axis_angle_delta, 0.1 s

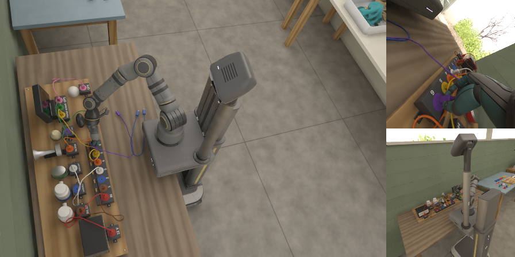R 422 -60 67, 21 8 -97, 2 100 9, 2, tips 10 29 104, 17 50 105, 5 38 52. Base. Camera 423 656 1556, -30 -40 -87, -93 32 17

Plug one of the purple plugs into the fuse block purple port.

position: 0.0 0.0 0.0; rotation: 0.48 0.86 -0.19 0.3; gripper: 0.0; thumb: 0.5 1.5 -0.5; index: 0.0 -1.5 -0.6; middle: 0.0 -0.1 0.1
base: 0.0 0.0 0.0
